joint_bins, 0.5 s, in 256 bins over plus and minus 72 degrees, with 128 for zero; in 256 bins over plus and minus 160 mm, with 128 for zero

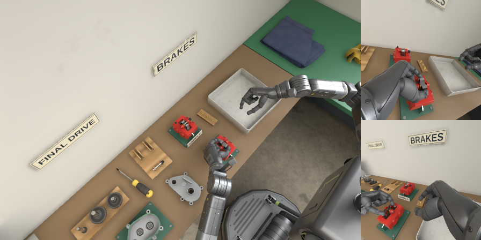R joints 49 63 -39 123 -108 44 -123, 474 -148 996, 6 70 -71, 98 9 18, 11, tips 15 28 124, 15 65 125, 6 44 75, -10 40 66, -22 39 60. L joints 45 43 -53 123 42 -45 88, 455 10 919, -1 -83 -55, -100 1 0, 21, tips 15 -22 124, 15 -72 125, 7 -44 65, -10 -42 58, -21 -40 53. Torso joints 246. Base. Camera 310 411 1904, 32 -33 -89, -73 -69 -1

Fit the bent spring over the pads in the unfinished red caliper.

128 128 128 128 128 128 128 30 128 128 128 128 128 128 128 128 128 128 128 128 128 128 128 131 127 126 129 126 121 127 15 128 128 128 128 128 128 128 128 128 128 128 128 128 128 128 128 128 128 128
